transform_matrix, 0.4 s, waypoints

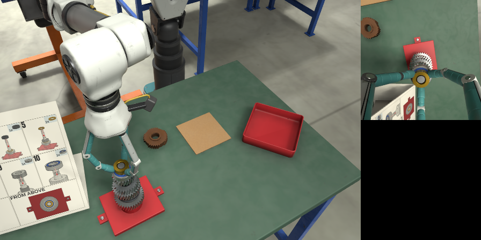R 724 -455 191, 0 0 -100, 79 -62 0, 27, tips 0 -19 198, 17 11 199, -17 10 199. Base. Camera 1122 -508 765, -59 30 -75, 46 89 -1
matrix: 0.618 0.786 -0.003 0.724 0.786 -0.618 0.001 -0.455 -0.001 -0.003 -1.000 0.191; gripper: 0.027; thumb: 0.000 -0.019 0.198; index: 0.017 0.011 0.199; middle: -0.017 0.010 0.199
base: 0.000 0.000 0.000

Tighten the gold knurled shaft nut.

matrix: 0.984 -0.180 -0.001 0.724 -0.180 -0.984 -0.003 -0.455 0.000 0.003 -1.000 0.192; gripper: 0.012; thumb: 0.000 0.003 0.190; index: -0.014 -0.007 0.185; middle: 0.014 -0.009 0.185
